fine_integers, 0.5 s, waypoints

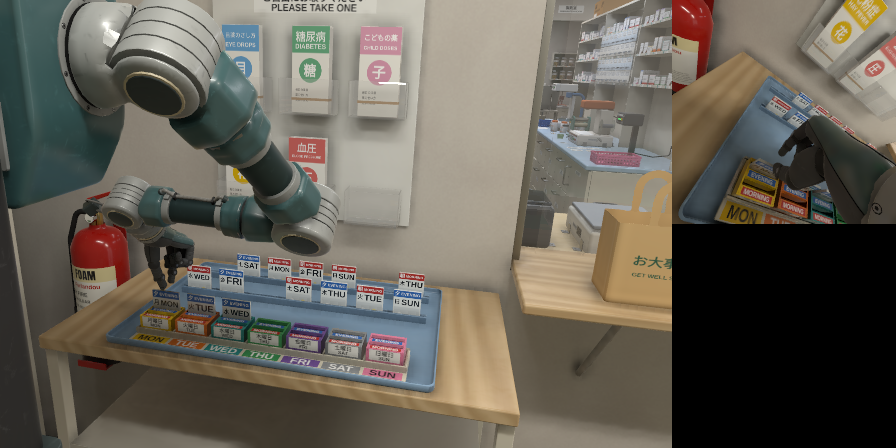R 426 58 107, 4 1 -100, 99 -13 4, 4, tips 15 33 124, 16 60 126, 6 44 67, -10 40 61, -21 40 55. Base. Camera -476 -450 527, 94 17 -28, 19 -98 3
42555,5813,10689,23481,20526,606,360,1486,3337,12404,1569,6023,12565,639,4371,6702,-965,3980,6095,-2147,3969,5500,0,0,0

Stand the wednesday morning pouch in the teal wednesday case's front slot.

57822,6854,10677,23607,20612,314,699,1482,3146,12500,1497,6244,12564,647,4341,7407,-961,3987,6527,-2155,3950,5935,-10,-11,1
